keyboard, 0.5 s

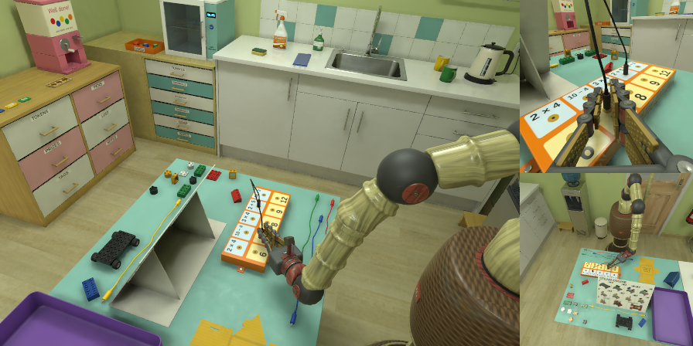R 63 812 750, -41 19 89, 91 -1 42, 12. Base. Camera 887, 4 60 80, 100 -6 0

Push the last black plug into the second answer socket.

> d2 f12 s1 x12
